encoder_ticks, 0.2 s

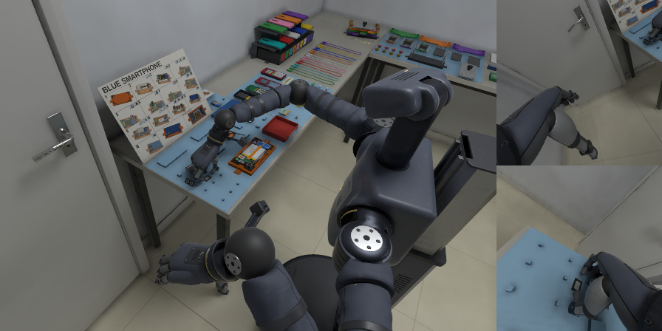R joints 89 30 -95 86 100 -49 -18, 573 -22 7, 0 0 -100, 33 94 0, 20, tips 17 23 106, 17 71 108, 6 43 74, -10 40 66, -21 39 60. L joints 84 101 -47 127 96 -86 29, 365 405 219, 0 0 -100, -100 0 0, 96, tips 15 12 123, 21 -106 124, 4 -106 125, -13 -107 122, -28 -104 102. Torso joints 542. Base. Camera 203 635 800, 23 -68 -69, -93 -37 7
3056,2387,971,3030,3187,1490,1839,20,17,23,106,17,71,108,6,43,74,-10,40,66,-21,39,60,3007,3192,1514,3491,3143,1064,2377,96,15,12,123,21,-106,124,4,-106,125,-13,-107,122,-28,-104,102,542,0,0,2048

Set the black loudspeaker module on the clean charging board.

3051,2387,972,3028,3187,1491,1835,19,17,22,106,17,72,108,6,43,74,-10,40,65,-21,39,60,3007,3192,1514,3490,3143,1064,2377,96,15,12,123,21,-106,124,4,-106,125,-13,-107,122,-28,-104,102,542,0,0,2048
